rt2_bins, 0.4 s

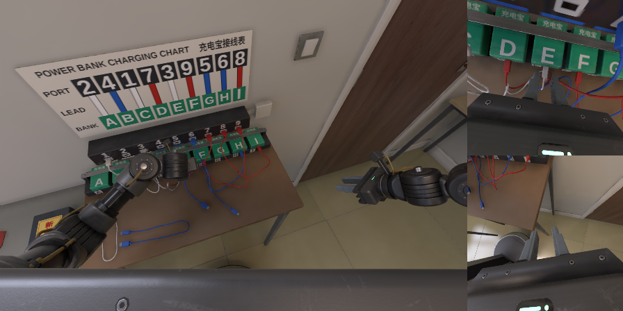R 421 -350 163, 43 40 -81, 68 -73 0, 27. L 532 191 73, 48 12 -87, 26 -97 1, 22. Base. Head 0 56. Camera 122 0 771, 56 0 -83, 0 -100 0

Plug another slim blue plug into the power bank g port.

0 128 128 128 128 128 128 192 100 119 146 125 115 83 205 128 128 128 128 128
